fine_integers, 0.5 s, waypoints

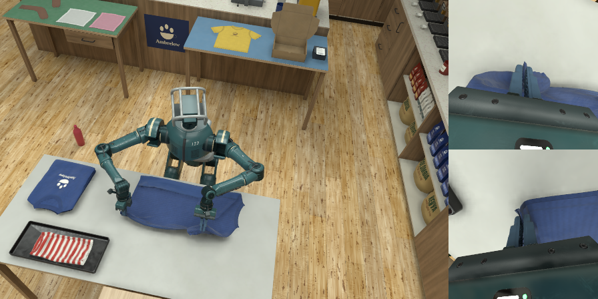R 521 -253 850, 19 0 -98, -98 0 -19, 4. L 574 214 955, 52 0 -85, 1 -100 1, 6. Base. Camera 1457 373 2618, -66 -7 -75, -18 98 7
52095,-25341,84998,-21175,21261,-2007,408,57410,21412,95478,30172,228,8468,595,0,0,0

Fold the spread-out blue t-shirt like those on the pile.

50051,-25412,85461,-20567,20677,-3021,146,50501,21606,97770,30422,237,7596,739,-17,4,0
